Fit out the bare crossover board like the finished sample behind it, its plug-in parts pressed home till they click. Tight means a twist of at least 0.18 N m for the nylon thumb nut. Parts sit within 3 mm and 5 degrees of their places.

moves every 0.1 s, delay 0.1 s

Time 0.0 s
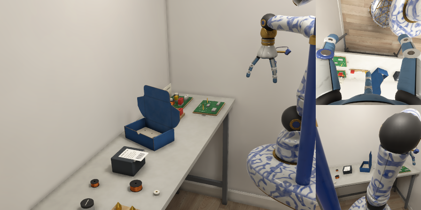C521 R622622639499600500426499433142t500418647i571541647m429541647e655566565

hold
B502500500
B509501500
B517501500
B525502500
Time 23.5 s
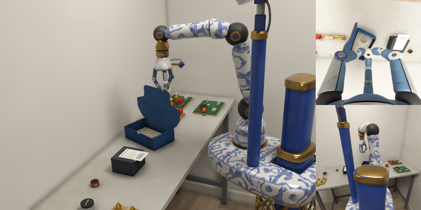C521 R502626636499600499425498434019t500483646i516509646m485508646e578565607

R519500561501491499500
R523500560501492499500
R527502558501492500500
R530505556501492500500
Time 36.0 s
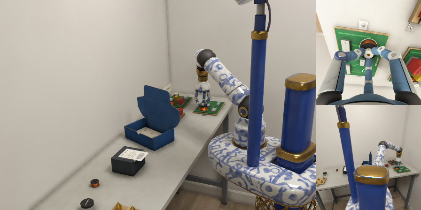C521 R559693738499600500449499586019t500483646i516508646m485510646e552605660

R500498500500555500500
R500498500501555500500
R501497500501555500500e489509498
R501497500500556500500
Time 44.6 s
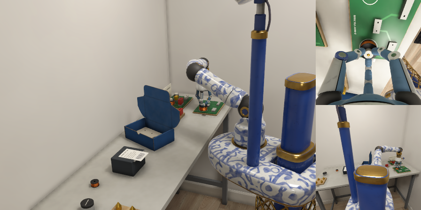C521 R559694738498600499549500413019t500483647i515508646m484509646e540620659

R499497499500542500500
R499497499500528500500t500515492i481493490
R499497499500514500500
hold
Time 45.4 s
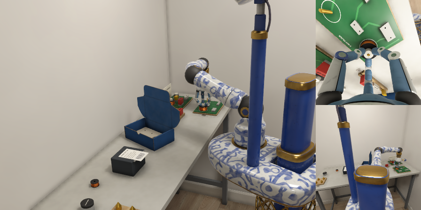C521 R559694738499600500495500400020t500483647i515509647m484509646e538623658

R499498500500488500500t500499500i501501500m499501500
R499498500500479500500t500499499i501501499m499501499
R500499500500468500500t500498499i501501499m498502499e501497499
R500500500499457500500t500496500i503501499m497502500
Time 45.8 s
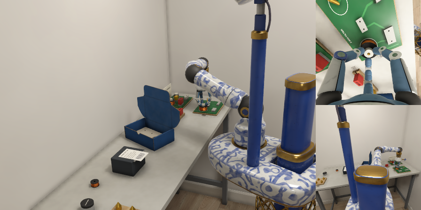C521 R559693738499600500527500404024t500481646i518511646m482510646e539621658

R500500500499450500500
R501500500500447500500t500498500
R501500499500446500500t500499500e503493499
R501500499500446499500t500499500
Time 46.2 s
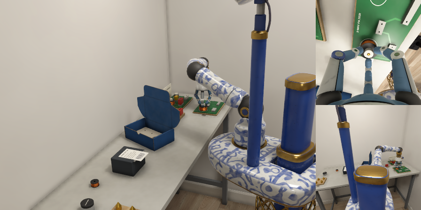C521 R559694737499600499592501460030t500477647i520512646m480512646e541618659

R500500500500446500500
R500499500500445500500
R501500500500445500500e506492501
R501500500499446500500
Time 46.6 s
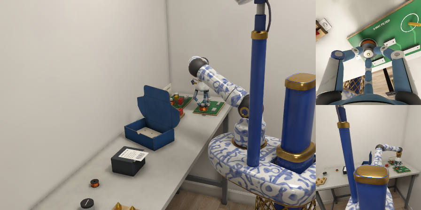C521 R559694737499600500595501532031t500477647i520512646m480512646e544613659

R500500500500446500500
R500500500500446500500e507491501
R500499500500446499500
R500500500500446499500
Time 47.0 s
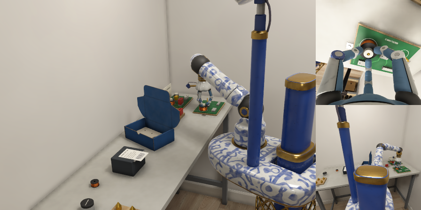C521 R559694738499600500531500595031t500477647i520512646m480512646e547609659

R501500500499446500500e509492502
R501500500499446500500
R500500500500446500500
R501499500500446500500e510493502
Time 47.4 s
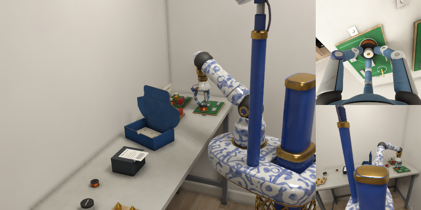C521 R559694738499600500451500587031t500477647i520512646m480512646e552605660

R500499500499446500500
R500500500499446500500
R500500500500446500500
R500500499500446500500e509494502
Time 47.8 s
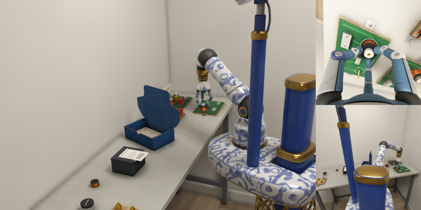C521 R559693738499600500403499523031t500477647i520512646m480512646e557602661

R500500499500448500500
R500500500500459500500
R500500500499473500500
R500500500500486500500
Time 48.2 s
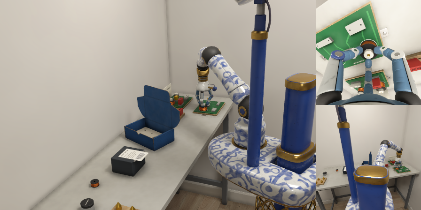C521 R559693738499600499404499471031t500477647i520512646m480512646e561601662

R500500500
R500499500500500500500
hold
hold
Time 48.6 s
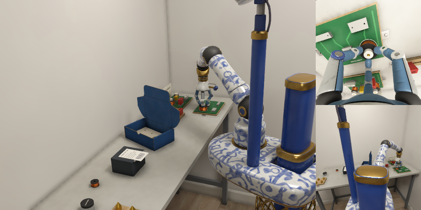C521 R559693738499600499405499468031t500477647i520512646m480512646e561600662

Rt500503500i499499501m501499501
R500500500500501500500t500505500i497498501m503498501
Rt500505500i496498500m504498500
R499500500500502500500t500505500i495497500m505497500
R499500500500505500500t500505500i495497500m505497500
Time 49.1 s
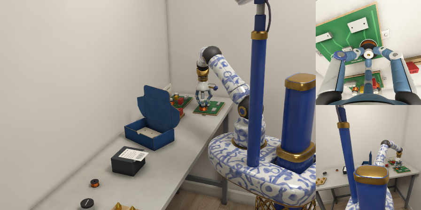C521 R559693738499600499405499469023t500481647i517510647m483510647e561601662

R500500499500510500500t500501500i498499500m501500500
R500500499500520500500t500506497i492496496m508495496
R500500500500531500500t500512494i485492491m515490491e490505498
R500500500500543500500t500517491i480490487m521487486
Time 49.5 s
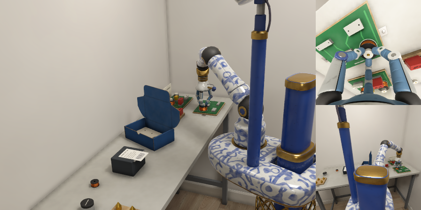C521 R559694738499600499400499499020t500483647i516508647m484510647e558602662

R500499500500553500500m520487487
R500499500500557500500
R500498500501557500500m519487488
R500498500501557500500i480492489e486508496
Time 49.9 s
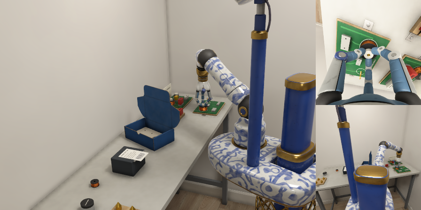C521 R559694737499600500441500580019t500483646i516507646m485510646e554604660

R500498500500557500500
R500498500500557500500
R500498500501557500500
R500498500501557500500e489510497
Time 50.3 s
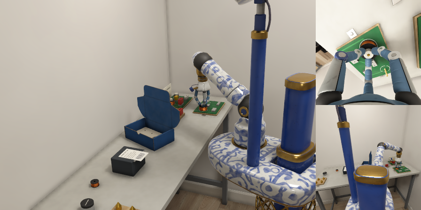C521 R559694737499600499513501599019t500483646i516508646m485509646e549608660

R500498500500558500500
R501497500500558500500
R501497500501557500500
R501497500501557500500e491510498
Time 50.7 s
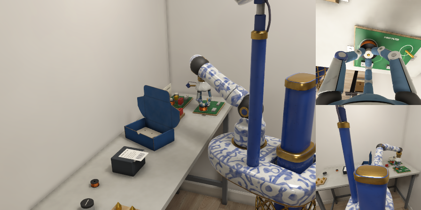C521 R559694738499600499584501554019t500483646i516508646m485509646e545612659

R501497500501556500500
R500497500500551500500
R500497500500546500500i479493489m518486488
R501497500501539500500e495506499
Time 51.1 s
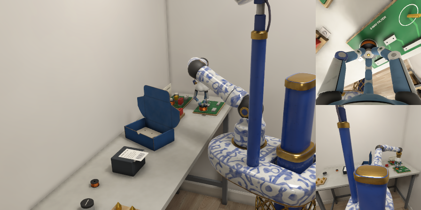C521 R559694738499600499598501479019t500483646i516508646m485510646e542617659

R501497499501534500500
R500497499500529500500
R500497500500524500500
R501497500500521500500i477495488m516483488
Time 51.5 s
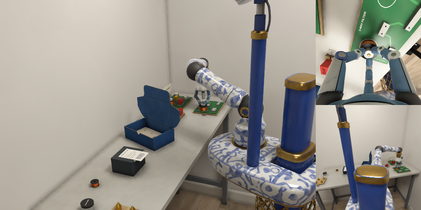C521 R559694738499600499579501438019t500483646i517506646m486512646e541619659

R501497499500519500500
R500497499500518500500i476498488m514480488e497504499
R500497499500516500500
R500497499500509500500
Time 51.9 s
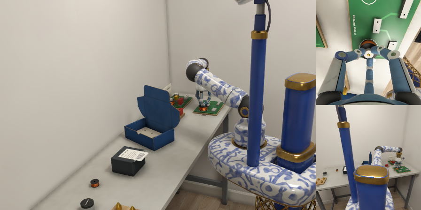C521 R559694738499600499560500420019t500483646i517506646m487512646e540620659

Ri475499488m513478488
R500497499500501500500
hold
R500497499500502500500i474500487m512477487
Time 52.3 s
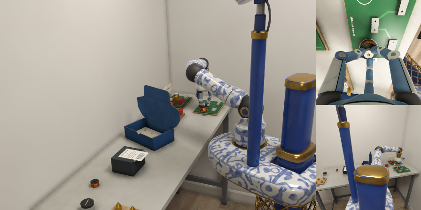C521 R559694738499600499558500418019t500483646i517506646m487512646e540620659

R500497499500506500500
R500497499500511500500t501515492i474501487m512476487
R500497499500513500500
R500497499500513500500
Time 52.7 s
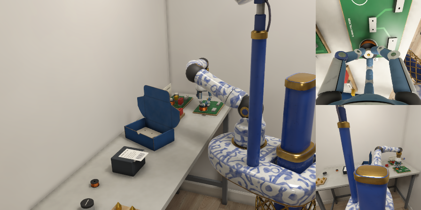C521 R559694738499600499545500411019t500483646i517506646m487512646e540621659

R500497499500508500500t501515492i474502488m512475487
hold
R500497499500502500500
hold
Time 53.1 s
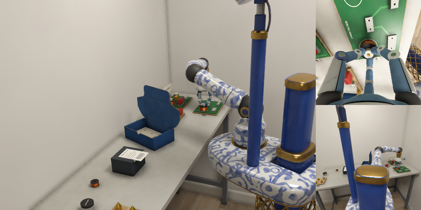C521 R559694738499600499541500409019t500483646i516507646m487512646e539621659

hold
R500497499500506500500
R500497500500512500500
R500497500500514500500
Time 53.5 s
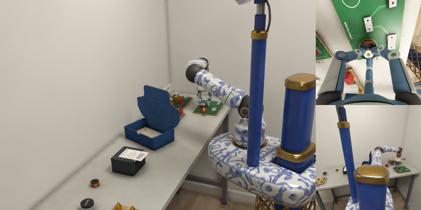C521 R559694738499600499534500406019t500483646i516507646m487512646e539621659

R500497499500513500500
R500498499500508500500t501515493i474501487m514480488
hold
hold
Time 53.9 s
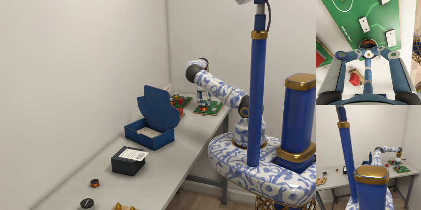C521 R559694738499600499524499403019t500483646i517507646m484508646e539621659

R500498499500507500500e498503499
R500498499500512500500
R500497499500514500500t501515492i473501487
R500498498500513500500t501514492m515485488
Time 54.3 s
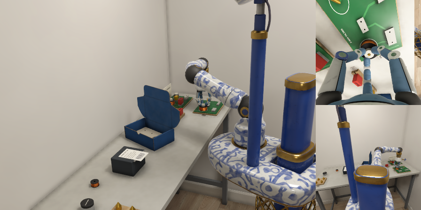C521 R559694739499600499508499400014t500487645i515508646m487492641e539622659

R500498497500508500500t501513493i472500486m516497492
Rt501508496i475498486m514508496
Rt500505498i490492494m509510500
Ri494490495m508507499
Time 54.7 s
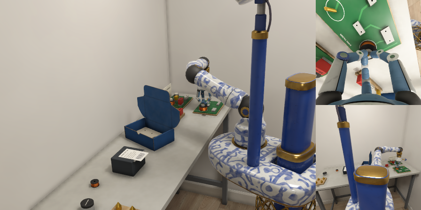C521 R560693738499600500504500400006t500490643i507510644m491495640e539622659

Ri493492494m507503498
Rt500498500i500496498m498504501
Rt500485502i513504502m484512505
Rt500476503i523509503m475517506
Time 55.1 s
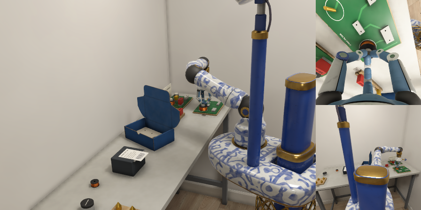C521 R559693738499600499503499400008t500487643i511508644m491503642e539622659

Rt500474503i523511503m476516505
Rt500485501m478514504
R500500500t500495500i507504500m491505501
Ri501501500m498501500
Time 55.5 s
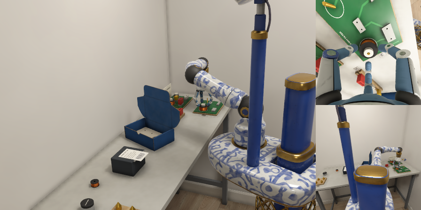C521 R559693738499600499504499400059t500462646i532519647m467519646e539622659

R500498500
R500490500
R500480499500499500500
R497468495500493500500
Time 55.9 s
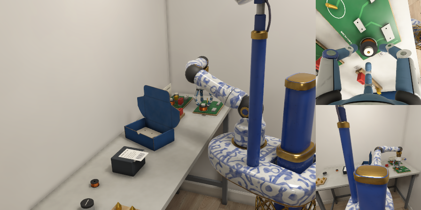C521 R559689738499600499504499400058t500463646i532519647m468519646e539620658

R492459489500486500500e499480488
R486454482500478500500e497476481
R482453477499472500500e497472476
R480453473499468500500e498471474
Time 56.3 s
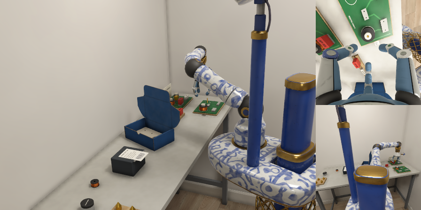C521 R553670731499600499535500406058t500463646i532518647m468518646e538609650

R479455472499465499500
R478457470499463499500
R477457470499463500500
R477457469499465500500
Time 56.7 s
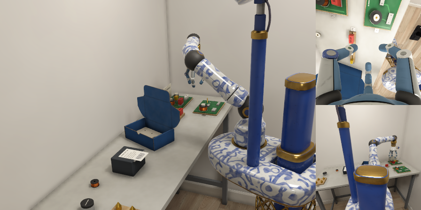C521 R542650718500600499579500439058t500463646i532518647m468518646e538596637

R477459470499467499500
R478462471499471499500e506485480
R480466475499477500500e505488484
R486475481499485500500
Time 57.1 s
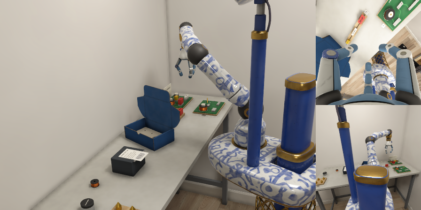C521 R531631705501600500598499482058t500463646i532518647m468518646e541588626

R491484488499491500500
R495492494499496500500
hold
hold
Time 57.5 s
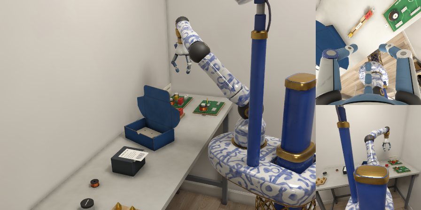C521 R530628703501600499599499488058t500463646i532518647m468518646e542586625

hold
B499502500
B498506500
B496513500
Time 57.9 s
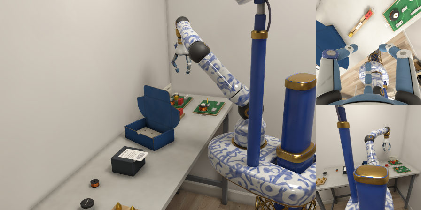C521 R529628702501600499599499487058t500463646i532518647m468518646e541587624

B494520500
B491526500
B489530500
B488535499
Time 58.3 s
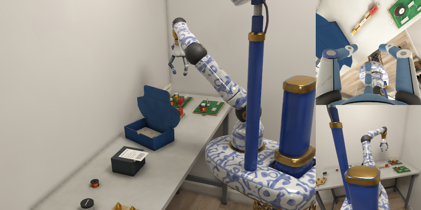C521 R524628692501600499599499487058t500463646i532518647m468518646e536587614

B487538499
B487541500
B486542500
B486542499
